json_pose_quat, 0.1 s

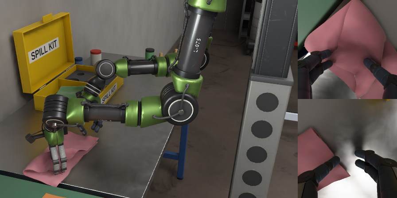R 481 71 26, 1 0 -100, -50 -87 0, 29, tips 0 -24 145, 12 23 147, -12 23 147. L 499 291 19, 0 0 -100, 67 -74 0, 62, tips 0 41 145, 12 -39 146, -12 -37 146. Base. Camera -25 1137 713, 23 -87 -43, -96 -27 4
{"right": {"position": [0.481, 0.071, 0.026], "rotation": [0.001, -0.966, 0.259, -0.004], "gripper": 0.029, "thumb": [0.000, -0.024, 0.145], "index": [0.012, 0.023, 0.147], "middle": [-0.012, 0.023, 0.147]}, "left": {"position": [0.499, 0.291, 0.019], "rotation": [0.002, 0.933, 0.360, 0.000], "gripper": 0.062, "thumb": [0.000, 0.041, 0.145], "index": [0.012, -0.039, 0.146], "middle": [-0.012, -0.037, 0.146]}, "base": [0.000, 0.000, 0.000]}

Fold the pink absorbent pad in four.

{"right": {"thumb": [0.000, -0.024, 0.146]}, "left": {"position": [0.496, 0.295, 0.017], "gripper": 0.072, "thumb": [0.000, 0.045, 0.145], "index": [0.012, -0.041, 0.147], "middle": [-0.012, -0.045, 0.146]}}
